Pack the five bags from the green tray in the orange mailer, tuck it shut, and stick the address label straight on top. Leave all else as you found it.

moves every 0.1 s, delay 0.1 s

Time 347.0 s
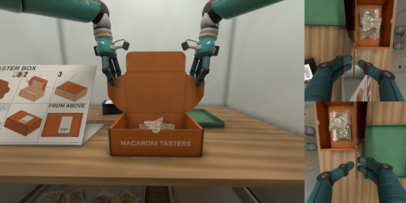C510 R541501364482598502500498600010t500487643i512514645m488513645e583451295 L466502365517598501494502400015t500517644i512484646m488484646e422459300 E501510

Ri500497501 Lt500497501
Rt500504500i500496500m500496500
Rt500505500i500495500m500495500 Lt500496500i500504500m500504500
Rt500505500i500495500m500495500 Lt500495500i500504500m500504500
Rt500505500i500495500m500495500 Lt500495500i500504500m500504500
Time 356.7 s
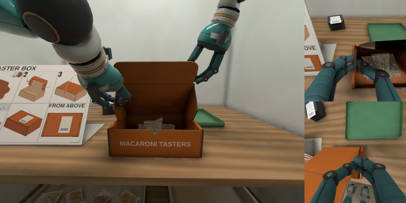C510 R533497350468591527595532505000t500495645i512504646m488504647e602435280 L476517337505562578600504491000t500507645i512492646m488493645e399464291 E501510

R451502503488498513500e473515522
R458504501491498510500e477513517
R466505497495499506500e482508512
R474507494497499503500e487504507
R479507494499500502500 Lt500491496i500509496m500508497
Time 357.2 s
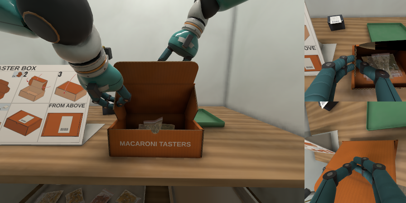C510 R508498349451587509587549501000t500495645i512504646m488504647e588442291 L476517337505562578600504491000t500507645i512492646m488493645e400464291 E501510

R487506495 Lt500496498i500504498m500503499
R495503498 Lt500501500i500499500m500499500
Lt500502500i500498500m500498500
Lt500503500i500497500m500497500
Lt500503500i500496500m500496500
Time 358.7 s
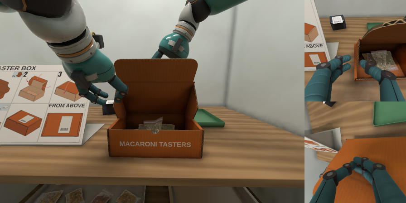C510 R502500348450586508586551501000t500495645i512504646m488504646e585442292 L473512330506565576599503490021t500520645i512482647m488481646e396461289 E501510

L477490499484500494500t500499500i500502500m500501500e471481471
L480484500486502493500t500496500i500505500m500505500e472486470
L487472498490504491500e475485470
L497462494496507489500t500496500i500505500e479484469
L506453491501509488500t500496500i500506500m500505500
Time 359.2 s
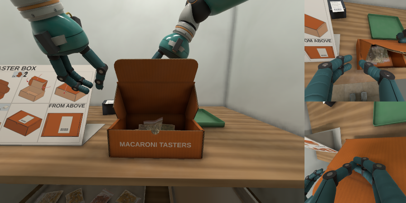C510 R502501347450586508586550501000t500495645i512504646m488504646e585443292 L464501327518579559598488486014t500516645i512485647m488485646e382452273 E501510

L518457490502508489500t500496500i500506500m500505500
L530460492503507491500t500496500i500506500
L542475494502504495500t500496500i500506500m500505500
L550488496t500496500i500505500m500505500e535489536
L553495497t500496500m500505500
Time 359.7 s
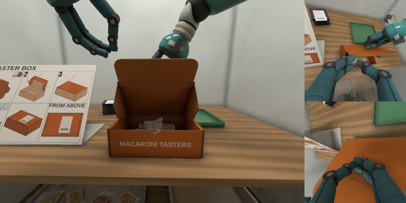C510 R502500348450586508586550501000t500495645i512504646m488504646e585442292 L479481323537572559593474474002t500511645i512493647m488491647e382445271 E501510

L552496497500500500500t500496500m500505500
L545498497t500499500i500502499m500501500
L534498498t500496498i500504498m500503498
L520499499t500492496i500507497m500506497
Lt500488494i500510495m500509495
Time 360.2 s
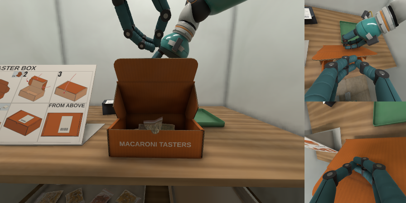C510 R502500348450586508586550501000t500495645i512504646m488504646e585442292 L503479321536573558593474474000t500506644i512497646m488496646e407440289 E501510

Lt500493497i500506497m500505498
Lt500500501i500501499m500500501
Lm500500501
Li500501500
Lt500499499
R499500499
L501500500
hold
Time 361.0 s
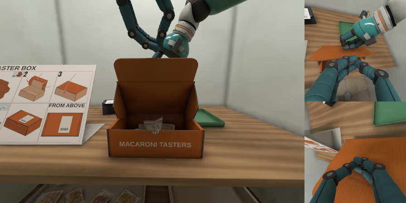C510 R502500347450586508586550501000t500495645i512504646m488504646e585442292 L503480321537572558593474474000t500506645i512497646m488496646e407440289 E501510

hold
hold
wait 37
L500506504
R500500501 L500511508
R500500501 L500513509
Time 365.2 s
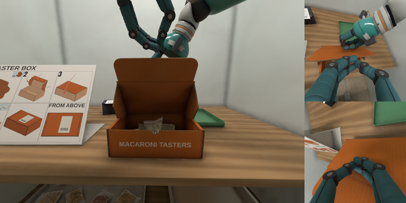C510 R502500347450586508586550501000t500495645i512504646m488504646e585442292 L504481323536573558593474474000t500506645i512497646m488496646e407442290 E501510

R500501502 L500511508
R501511513 L500508504
R501522525 L500504499
R501532531 L500503498
R500537533501500500500
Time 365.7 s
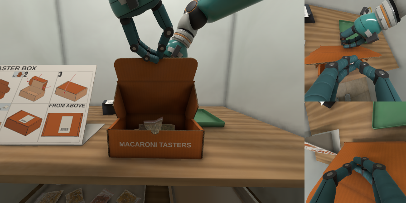C510 R502507355450586508586550501000t500495645i512504646m488504646e580450296 L504485325537572559593474474000t500506645i512497646m488496646e407444291 E501510

R501537535506500500500
R501535534511500500500 L500501500
R501534520508500500500 L500501499
R500532504 L500502498
R499519496 L500506495e499500500
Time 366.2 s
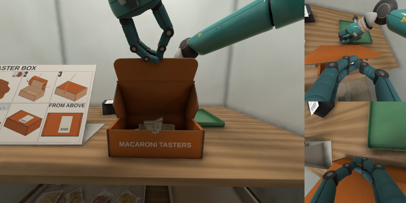C510 R503525370450585515586550506000t500495645i512504646m488504646e573462300 L504486324537572559593474474000t500506645i512498646m488496646e407444291 E501510

R500506494e504495498 L500510492e499500500
R501499496501501500500e504493499 L500512491
L500515491t500494498i500504499m500504498
L500518493t500489495i500507497m500508496
R499501499 L499519496t500488495i500508496m500508496
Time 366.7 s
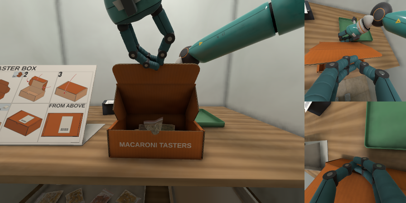C510 R503529368450585517586550506000t500495645i512504646m488504646e575463300 L504491319537572559593474474000t500506644i512499646m488497646e407446292 E501510

L499520499t500489495
L499520502
Rm500498499 L499520505
L499518507
L499515506i500506497
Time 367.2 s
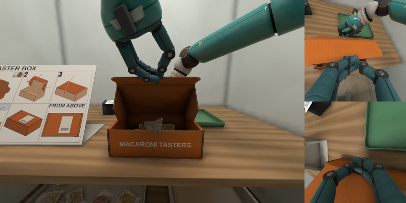C510 R503529369450585517586550507000t500495645i512504646m488504646e575464300 L504498317537572558593474473000t500505644i512500645m488499645e407450293 E501510

L499513505
hold
L500504503
hold
hold
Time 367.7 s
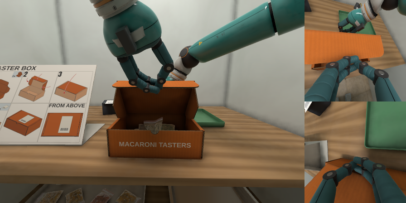C510 R503529368450585517586550506000t500495645i512504646m488504646e575463300 L504503318537572558593474474000t500505644i512500645m488499645e408453294 E501510

hold
hold
hold
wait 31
R500487500 L499502504500501500500
R500474500499501500500 L498503506
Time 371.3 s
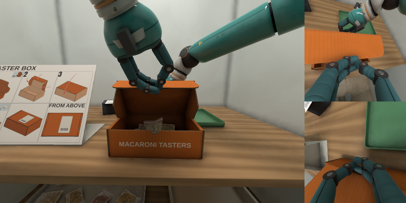C510 R503529368450585517586550506000t500495645i512504646m488504646e575463300 L504503318537572558593474474000t500505644i512500645m488499645e408453294 E501510

R500468491494501500500 L498503506
R500471481489501500500 L499503504
R499476479 L500503502500500500500
R499483481497500500500 L500504502
R500492487 L500508504e500503501
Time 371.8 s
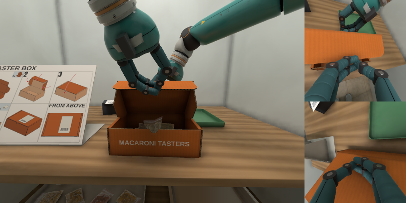C510 R502514361450586509586550500000t500495645i512504646m488504646e578453297 L503504320538572558593474473000t500505644i512500645m488499645e406455293 E501510

R500499494 L500513507e501504501
R499505494 L500517506
R499506492 L500520504
R499509491 L500522503499500500500
R499508492 L500518505497500500500
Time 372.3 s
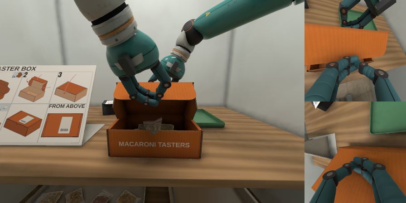C510 R502513357450586509586551500000t500495645i512504646m488502645e580452296 L503512321538573558592474473000t500505644i512500644m488499645e407459294 E501510

R499507494 L500516506496500500500
R499507494 L500514506496499500500
R499508493 L500512504496499500500
R499508493 L500510503496500500500
L500506502
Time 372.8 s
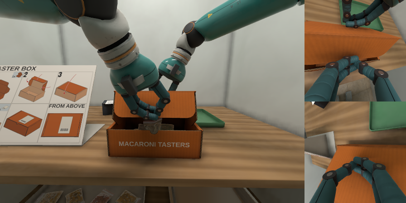C510 R502516355450586509586551500000t500495645i512504646m488502645e582452296 L503520323538576553593472475000t500505644i512500645m488499645e407463295 E501510

Lt500493497i500504499m500504498
Lt500500499i500499501m500499500
Lt500501500i500498501
Rt500502499
hold
